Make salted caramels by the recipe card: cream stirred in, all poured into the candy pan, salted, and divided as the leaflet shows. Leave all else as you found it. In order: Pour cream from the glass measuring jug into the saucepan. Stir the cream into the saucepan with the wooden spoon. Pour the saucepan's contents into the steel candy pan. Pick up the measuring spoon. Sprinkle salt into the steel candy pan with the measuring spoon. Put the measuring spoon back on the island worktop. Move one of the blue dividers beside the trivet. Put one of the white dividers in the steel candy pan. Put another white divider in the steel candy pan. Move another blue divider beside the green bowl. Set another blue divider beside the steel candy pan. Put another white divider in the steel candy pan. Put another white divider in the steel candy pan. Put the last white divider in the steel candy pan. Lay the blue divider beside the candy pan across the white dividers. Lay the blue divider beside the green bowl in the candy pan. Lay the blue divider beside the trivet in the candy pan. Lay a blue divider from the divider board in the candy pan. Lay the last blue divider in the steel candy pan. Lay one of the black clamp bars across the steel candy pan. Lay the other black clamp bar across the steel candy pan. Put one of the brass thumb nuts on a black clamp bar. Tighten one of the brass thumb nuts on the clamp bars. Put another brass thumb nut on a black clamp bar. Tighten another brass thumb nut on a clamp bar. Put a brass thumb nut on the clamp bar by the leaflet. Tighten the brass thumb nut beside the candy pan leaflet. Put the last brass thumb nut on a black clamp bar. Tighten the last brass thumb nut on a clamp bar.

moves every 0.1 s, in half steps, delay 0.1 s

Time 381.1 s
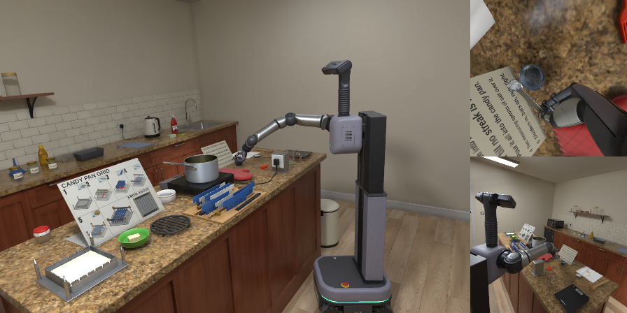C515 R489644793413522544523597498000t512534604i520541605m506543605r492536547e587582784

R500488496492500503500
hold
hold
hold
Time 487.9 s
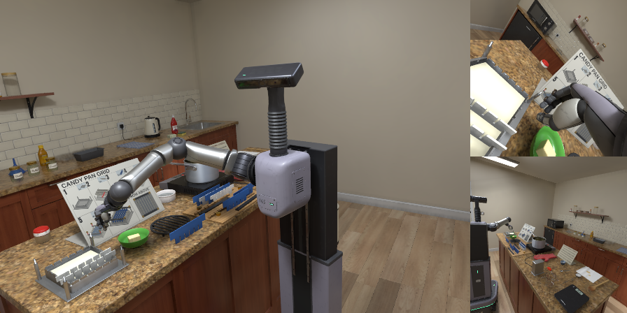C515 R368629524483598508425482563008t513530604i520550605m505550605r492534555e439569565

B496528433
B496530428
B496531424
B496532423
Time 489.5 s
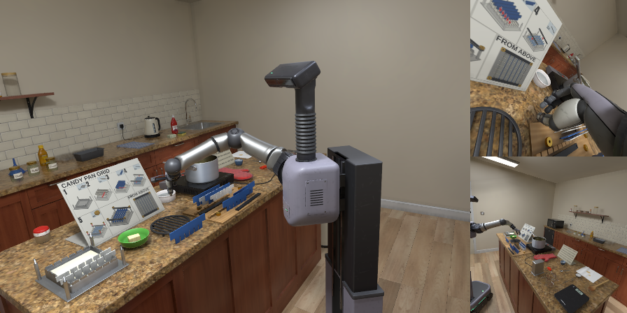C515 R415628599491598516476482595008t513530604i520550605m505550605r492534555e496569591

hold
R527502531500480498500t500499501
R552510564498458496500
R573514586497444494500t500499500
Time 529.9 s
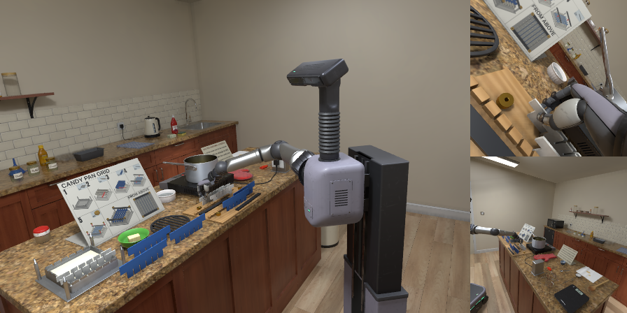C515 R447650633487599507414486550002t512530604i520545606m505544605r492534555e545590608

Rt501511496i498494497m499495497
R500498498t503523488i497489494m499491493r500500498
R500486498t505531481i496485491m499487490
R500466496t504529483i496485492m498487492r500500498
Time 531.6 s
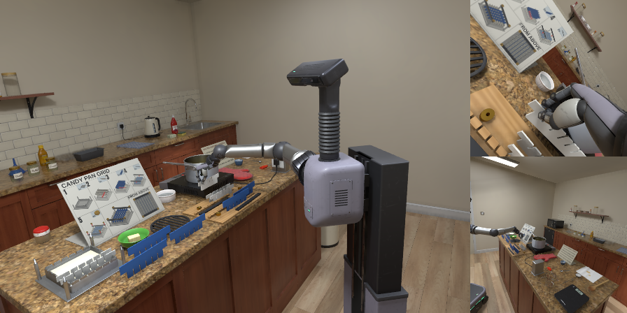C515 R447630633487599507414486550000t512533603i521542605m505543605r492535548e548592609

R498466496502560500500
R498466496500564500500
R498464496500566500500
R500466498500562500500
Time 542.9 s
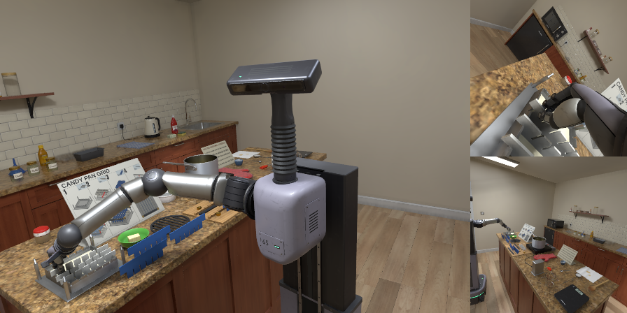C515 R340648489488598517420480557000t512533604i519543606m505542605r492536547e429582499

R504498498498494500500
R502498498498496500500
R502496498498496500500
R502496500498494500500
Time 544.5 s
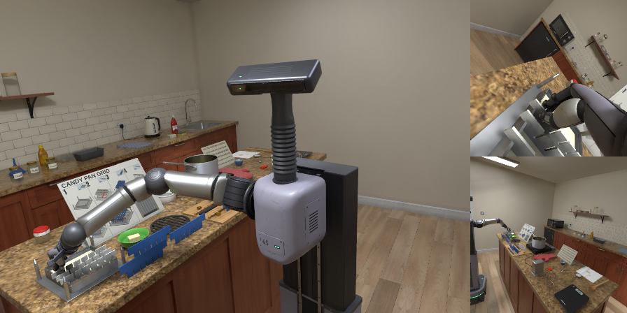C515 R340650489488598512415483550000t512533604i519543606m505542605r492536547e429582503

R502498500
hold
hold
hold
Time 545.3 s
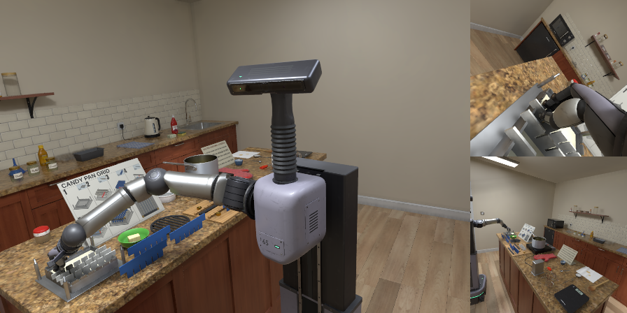C515 R340650489488598512415483550000t512533604i519543606m505542605r492536547e429582503

hold
hold
hold
hold
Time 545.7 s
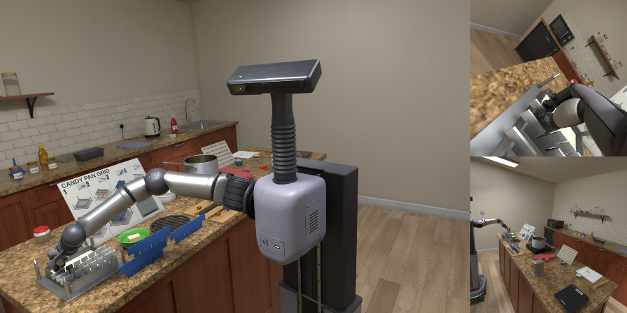C515 R340650489488598512415483550000t512533604i519543606m505542605r492536547e429582503

hold
hold
hold
hold
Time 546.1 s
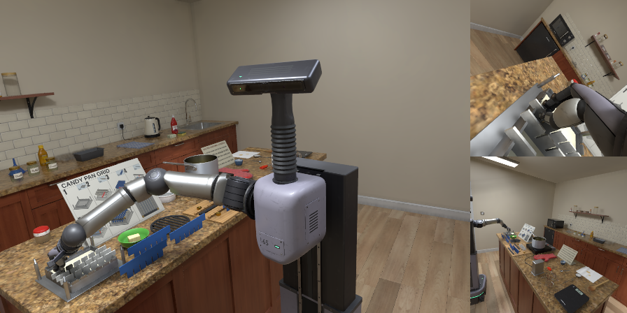C515 R340650489488598512415483550000t512533604i519543606m505542605r492536547e429582503

hold
R502498498496500502500
R502498496492500503500
hold
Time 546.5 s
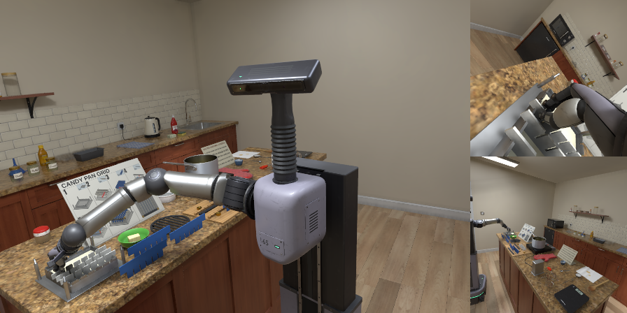C515 R340650489487599512415483550000t512533604i519543606m505542605r492536547e429582503

hold
hold
hold
R502498498500500502500t501515494i499491496m499493496
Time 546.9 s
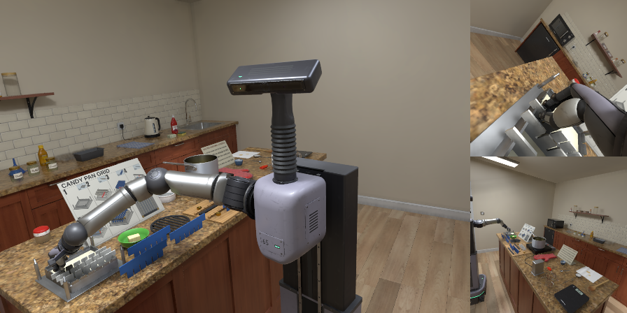C515 R340650489486599509415484550000t512533604i519543606m505542605r492536547e430582504

Rt500499500i500499500m500499500
Rt500499500i500502500m500501500
Rt500498500i499503500m501503500
Rt500497500i500506501m500504500
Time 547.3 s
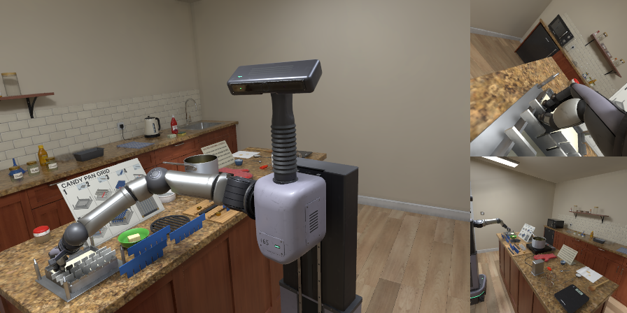C515 R340650489486599509415483550000t512531604i519544606m505543605r492536547e430582504

Ri500503499
Ri500504499m500502500
Rt500501500i500506499
Ri500506499
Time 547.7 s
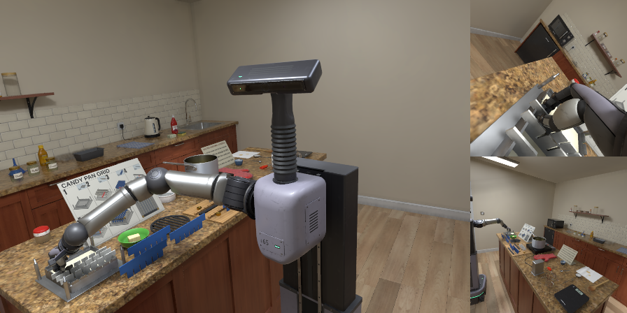C515 R340650488486599508415483550006t512528604i518546605m505547605r492536547e430582504

Ri500505500
hold
hold
R502488500i500500501
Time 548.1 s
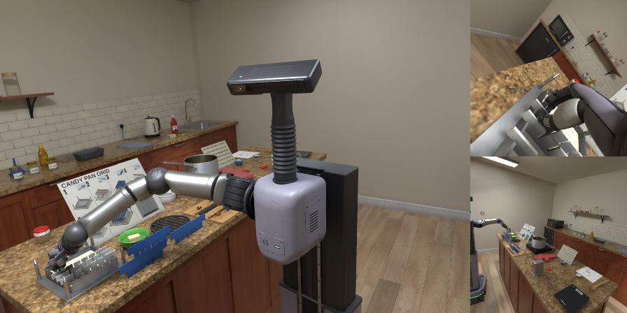C515 R340650488486599508415483550007t512529604i518551605m505547605r492536547e430582504

R502472500
R502442500i500498501
R502408498i501499500m500502500r500499504
R502382498t501500500r500498505e514472524
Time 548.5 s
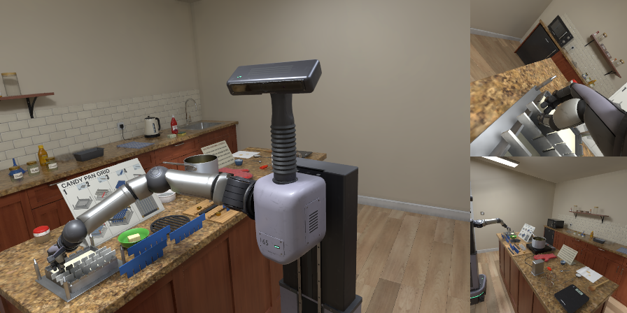C515 R340646488486599509415483550007t512529604i518551606m505547605r492536547e430581505

R504370500m500502500r500498506e514472522
R504392500i501500500r500499505
R504436500
R502476498
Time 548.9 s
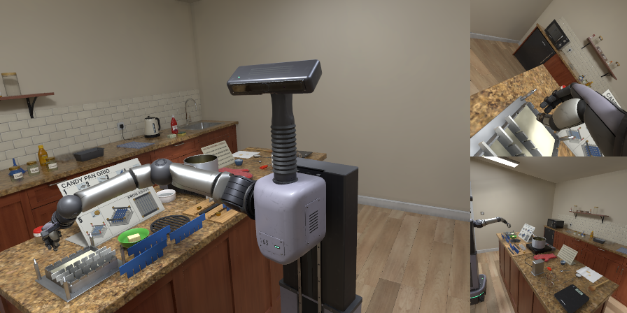C515 R340625488485599508415483550008t513529604i519550605m505549605r492534553e433576509

hold
hold
hold
hold
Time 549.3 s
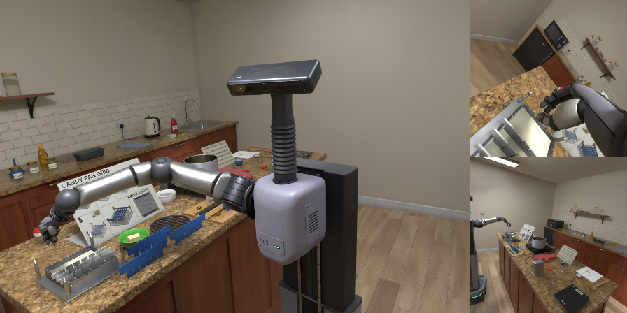C515 R340622488486599508415483550008t513529604i520550605m505549605r492534555e433575509

B497499495
B491498485
B484497473
B477496460
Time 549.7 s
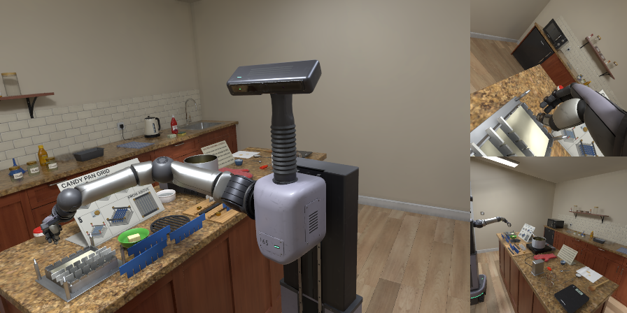C515 R341623493486599509416483552008t513529604i520550605m505549605r492534555e435575513

B470495449
R506496503 B465494440
B461494433
B458494428
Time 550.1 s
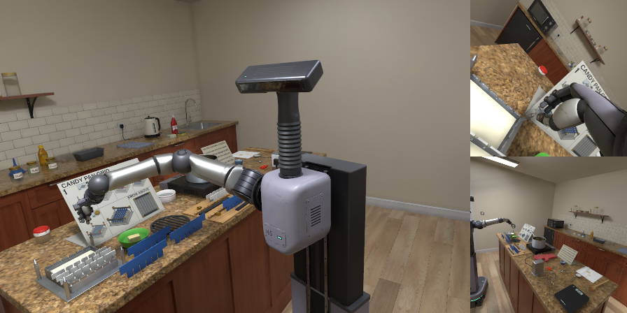C515 R354623532487599511425483564008t513529604i520550605m505549605r492534555e450575537

B456494425
B456494424
B457494425
B459494428
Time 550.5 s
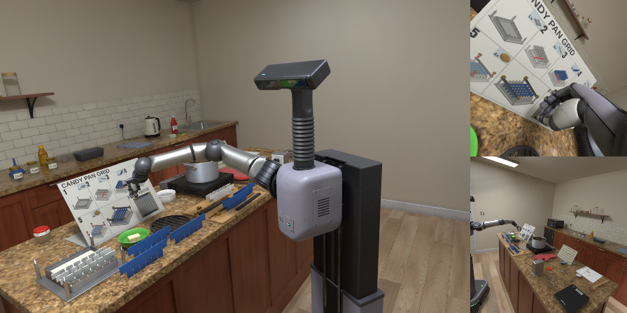C515 R385622585490599513441483579008t513529604i520550605m505549605r492534555e480575569

B462494434
B466494442
B472495451
B478496462
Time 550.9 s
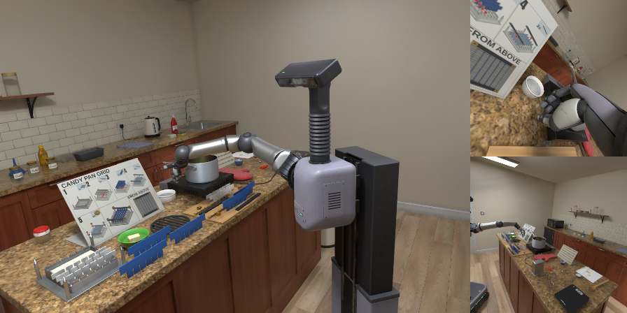C515 R423622627493599515458483589008t513529604i520550605m505549605r492534555e512575592

B485497474
B492499487
hold
hold
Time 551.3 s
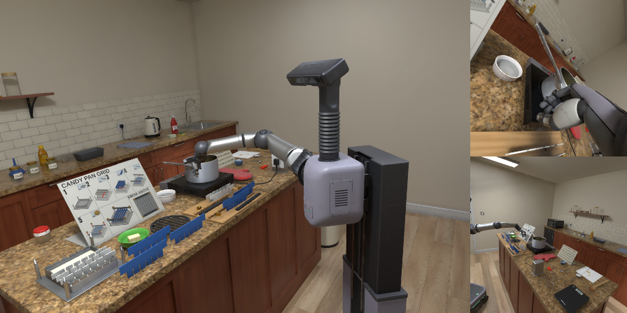C515 R441622641494599515465483592008t513529604i520550605m505549605r492534555e527575599

hold
hold
hold
hold
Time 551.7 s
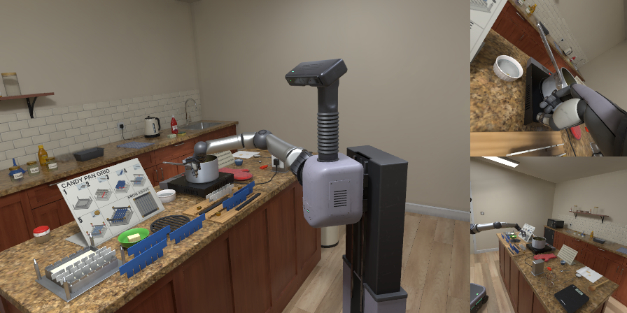C515 R440622641494599516465483592008t513529604i520550605m505549605r492534555e526575599

hold
R506500501500496500500t500499500m500501500
R534514520496478498500
R566530539494456495500
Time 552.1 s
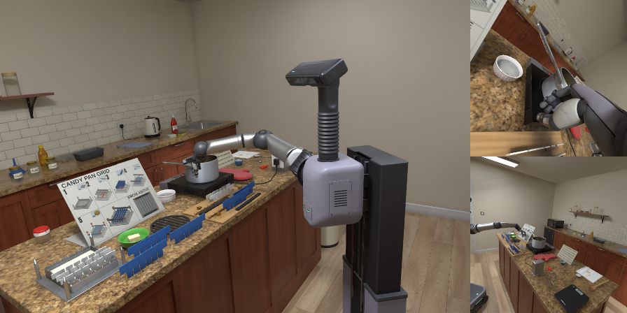C515 R441622641494599516465483592008t513529604i520550605m505550605r492534555e527575599

R587540553492442495500
R591546554492436495500
R585544549492438495500
R578542544495444493500e562592505
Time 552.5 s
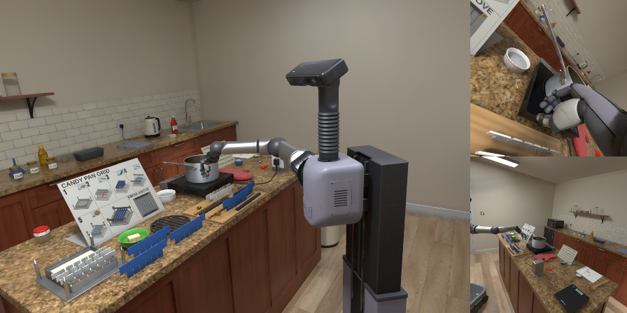C515 R454629650493599509438489578009t512528604i520550605m505550605r492534555e545590608

R555530532496460496500e536548500
R534516520498476496500e518514500
hold
hold
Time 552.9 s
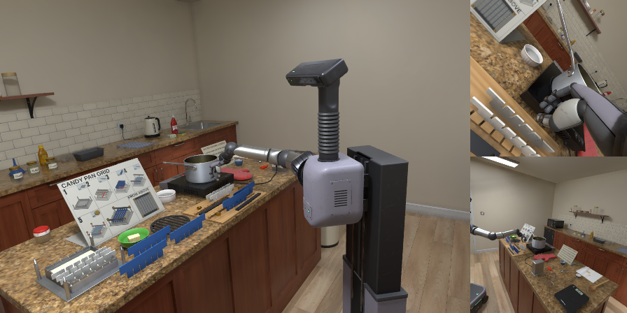C515 R464635656494600504419493558009t512528604i520550605m505550605r492534555e553602608

hold
hold
hold
R510518505
R517536510500502500500
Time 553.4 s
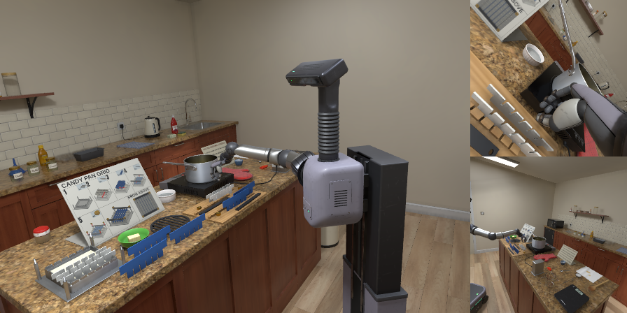C515 R465635656494600504418493557009t512528604i520550605m505550605r492534555e553602608

R519544510
R513538507
R506532503
R502528498
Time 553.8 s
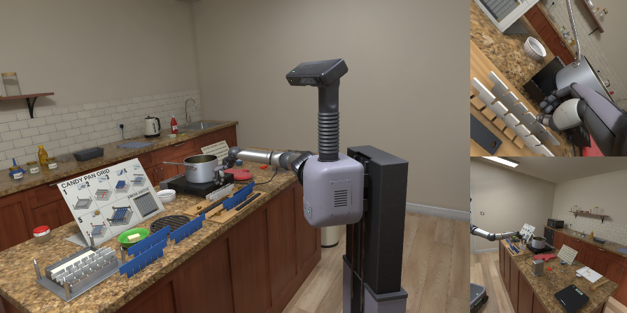C515 R468642659495600504418493558009t512528604i520550605m505550605r492534555e555604608

R500524498
R500524498
R500522498
R500522496
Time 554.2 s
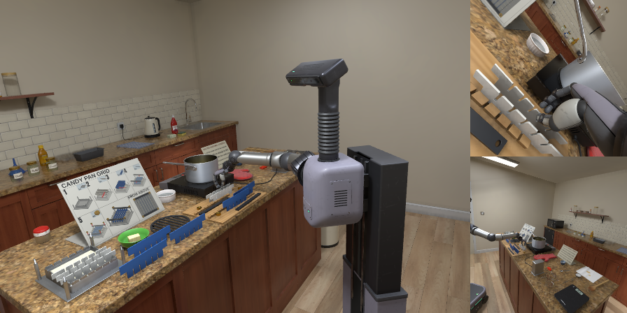C515 R468647659495600504418493557009t512528604i520550605m505550605r492534555e555605608

R500514496
hold
hold
hold
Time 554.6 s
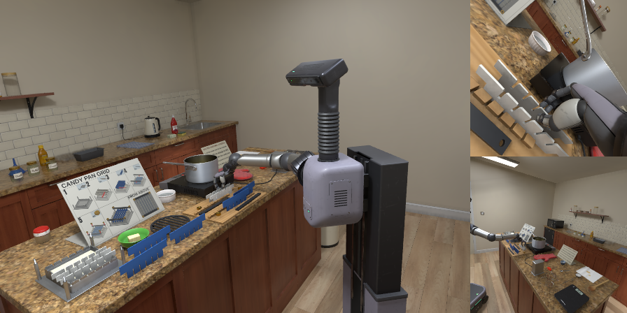C515 R468650658495600504418493558009t512528604i520550605m505550605r492534555e555605608

Rt500504500i500495500m500495500
hold
Rt500504500i500494500m500495500
Rt500504500i500495499m500495500
Rt500501500i500498500m500499500
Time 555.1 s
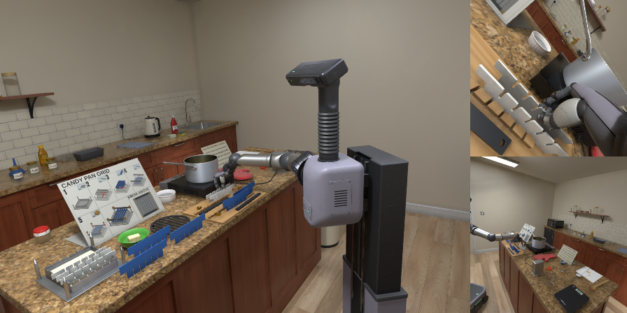C515 R468650658495600504418493558001t513531605i520545606m505545605r492534555e555605608

Rt501513495i498494497m499495497r500500499
Rt503525488i497488494m499490493r500500498
Rt505531482i496484492m499486491r500500497
R500490498i496485492
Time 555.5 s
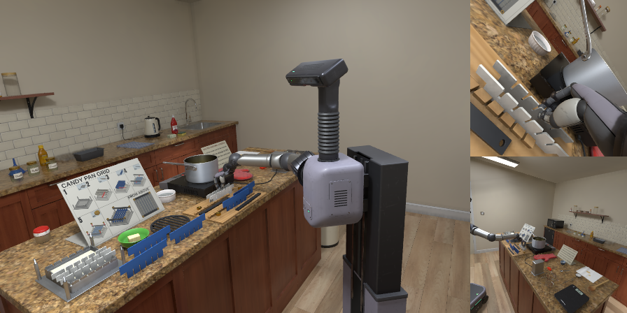C515 R468650658495600504418493558000t513534604i521543605m506544605r492534554e555605608

R500476498i495484492m498485491r500500498
R500452498t504529484r500500498
R500430496r500500498
R500412496500504500500
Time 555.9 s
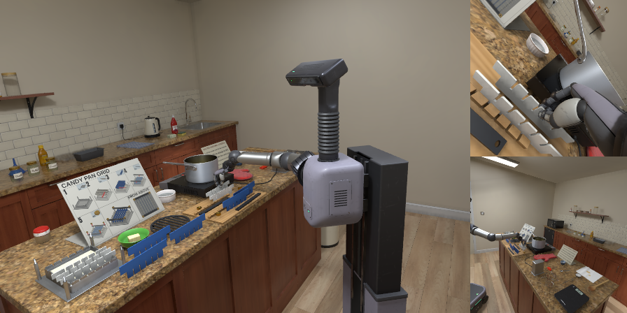C515 R468645659494600504419493558000t512535604i520544605m506544605r492534551e555604608

R500402496500508500500r500500498
R500408498500520500500
R500428498500536500500
R500450496502552500500r500501499
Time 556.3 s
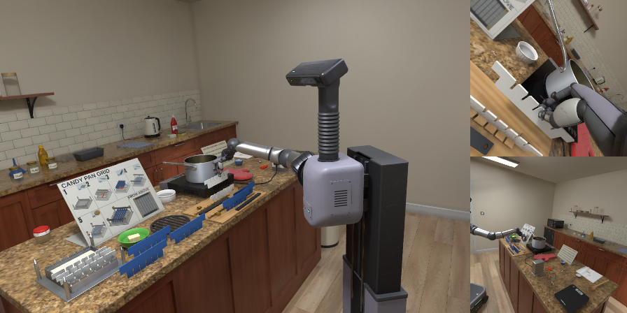C515 R468629659495600504423493564000t512535604i520544605m506544605r492534549e554601608

R500466496502558500500
R498472496502560500500
R500476498500560500500
R500480498500550500500t505529484r500501499
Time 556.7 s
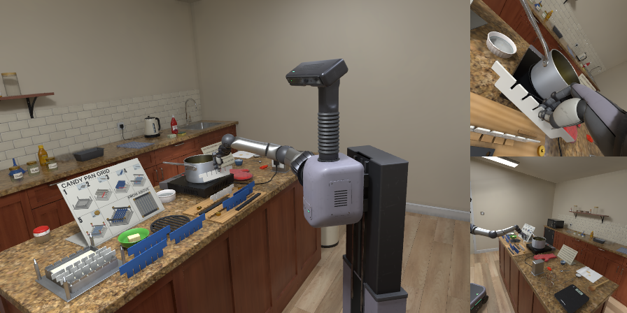C515 R468623658496600506450493587000t512535604i520544605m506544605r492535548e552597609

R500488498500530500500
R500494498
hold
hold
